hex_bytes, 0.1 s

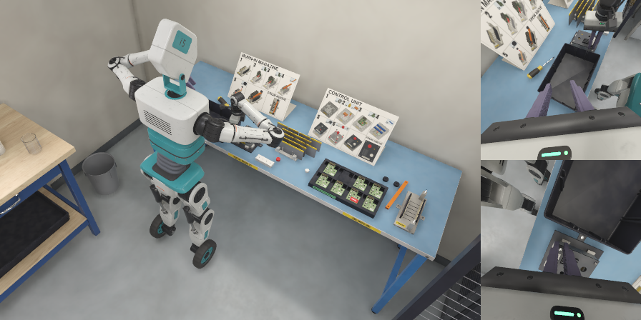R 33 1447 1507, 0 100 0, 31 0 95, 12. L -223 1254 1695, 58 82 0, 0 0 -100, 48. Base. Camera 1505, 3 74 67, 100 -4 0

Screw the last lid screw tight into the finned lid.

7F97EA7F37FC7FE542E87800800800800800800A05800800800
